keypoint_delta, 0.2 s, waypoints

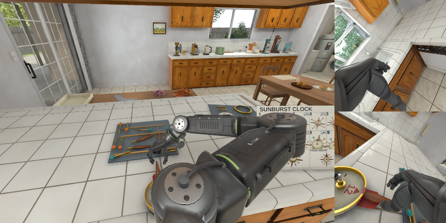R -37 485 413, -2 98 -19, -99 0 12, 37, tips 13 15 104, 20 63 106, 6 64 105, -8 34 56, -18 33 50. L -484 181 -350, 0 100 0, 98 0 -22, 81, tips 13 10 103, 18 -89 104, 3 -90 105, -11 -90 102, -24 -88 86. Base. Head -77 30. Camera 571, 0 50 87, 100 0 0

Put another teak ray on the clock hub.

R508483518487501489489500526t500499500i500500500m500500500r500500500l500500499 L500500500 B500500500 E500500
